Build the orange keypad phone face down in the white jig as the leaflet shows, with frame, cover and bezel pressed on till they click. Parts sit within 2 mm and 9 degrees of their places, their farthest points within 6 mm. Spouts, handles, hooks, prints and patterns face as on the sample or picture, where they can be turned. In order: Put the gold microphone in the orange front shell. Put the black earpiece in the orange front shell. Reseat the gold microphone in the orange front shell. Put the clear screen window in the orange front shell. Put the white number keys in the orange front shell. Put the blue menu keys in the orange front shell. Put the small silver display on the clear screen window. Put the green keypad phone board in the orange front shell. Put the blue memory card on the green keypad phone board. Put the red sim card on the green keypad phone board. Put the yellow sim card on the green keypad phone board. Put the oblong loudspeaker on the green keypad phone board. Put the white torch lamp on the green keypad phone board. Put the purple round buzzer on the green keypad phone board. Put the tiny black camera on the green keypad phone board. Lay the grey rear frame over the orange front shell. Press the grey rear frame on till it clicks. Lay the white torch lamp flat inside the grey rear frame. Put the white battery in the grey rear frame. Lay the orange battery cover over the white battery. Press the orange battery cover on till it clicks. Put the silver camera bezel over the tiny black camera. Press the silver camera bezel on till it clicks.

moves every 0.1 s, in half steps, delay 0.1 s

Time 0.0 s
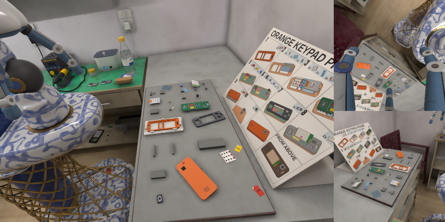C539 R433537319499600500479500598142t500418647i571541647m429541647e362471358

hold
B504496500
B513488500
B525478500
B532472500
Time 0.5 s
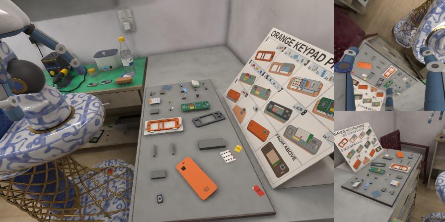C539 R440537316500600500479500598142t500418647i571541647m429541647e368471354

B531472500
B524478500
B513488500
hold
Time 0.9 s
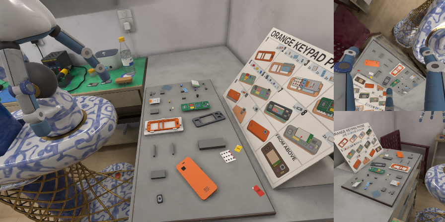C539 R453538308499600500479500598142t500418647i571541647m429541647e381471347

hold
hold
hold
hold
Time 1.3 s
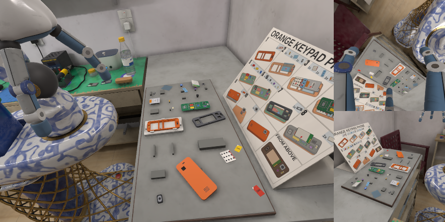C539 R452537308499600500479500598142t500418647i571541647m429541647e380471347

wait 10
Rt500505500i496498500m504498500
Rt500514504i485491504m515491504
Rt500538507i474485506m526485506
Rt500538505i474485504m526485504
Rt500528501i474485501m526485501
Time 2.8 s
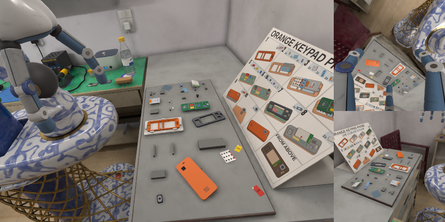C539 R452537308499600500479500598103t500443653i553531651m447531651e380471347

Rt500515498i478487498m522487498
Rt500511496i482490496m518490496
Rt500512495i487493495m513493495
Rt500510495
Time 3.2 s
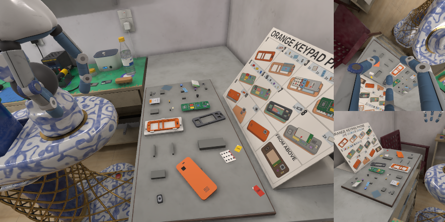C539 R452537308499600500479500598047t500468650i527515649m473515649e380471347

hold
Rt500502499
Ri499499500m501499500
R500500502t500488499i512507498m488507498
R504502507500502500500t500488492i509505490m491505490
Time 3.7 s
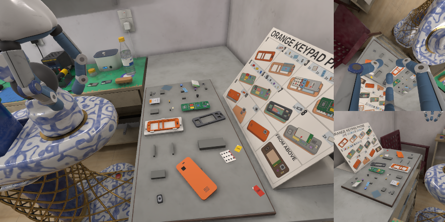C539 R452537308499600500479500598034t500475647i522513646m478513646e380471347

R506504515500504500500t500494488i504502486m496502486
R511512528500506500500t500502488i498499489m502499489
R518520543500508500500t500507493i494496495m506496495
R527532562500514500500i492495498m508495498
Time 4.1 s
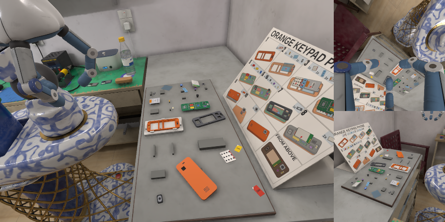C539 R453539312499600500482500598047t500467635i527516634m473516634e380471348

R532546577500518500500t500504499i489494499m511494499
R536560592500520500500t500504500i490494500m510494500
R540568602502522500500t500506500i496498500m504498500
R543576607502522500500t500507500i496498500m504498500
